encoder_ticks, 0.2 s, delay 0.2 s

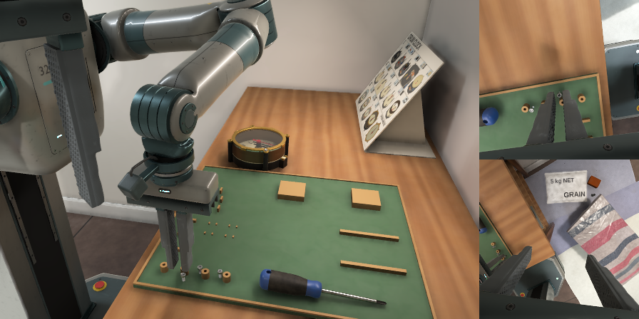R joints 150 71 -116 105 -63 115 -108, 428 -487 347, 0 0 -100, -58 -81 0, 92. L joints 101 -14 -99 92 -80 78 11, 428 -224 61, 0 0 -100, -100 4 0, 13. Torso joints 618. Base. Camera 626 -665 508, -19 86 -48, 98 21 0
3757,2855,729,3246,1329,3360,816,92,3196,1893,921,3095,1141,2937,2179,13,618,0,0,2048

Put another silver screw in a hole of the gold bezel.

3757,2856,728,3246,1329,3360,816,92,3190,1894,918,3096,1137,2931,2180,13,618,0,0,2048
